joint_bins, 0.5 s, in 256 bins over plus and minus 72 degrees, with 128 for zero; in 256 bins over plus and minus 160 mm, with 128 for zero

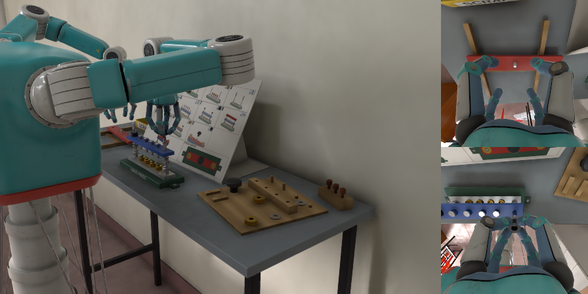R joints 93 42 -73 118 -83 88 51, 351 -80 154, 0 0 -100, -72 -70 0, 15, tips 0 -14 122, 14 0 122, 0 14 123, -15 0 122. L joints 97 79 -107 108 -79 65 -8, 438 363 87, 0 0 -100, 63 -77 0, 70, tips 0 42 124, 42 0 123, 0 -42 123, -42 0 124. Torso joints 396. Base. Camera -266 -1102 506, 59 74 -32, 78 -62 -1

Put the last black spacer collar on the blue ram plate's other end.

125 127 125 128 123 126 129 0 128 128 128 128 127 129 128 128 128 127 127 128 128 128 128 128 128 128 128 142 128 128 128 128 128 128 128 128 128 128 128 128 128 128 128 128
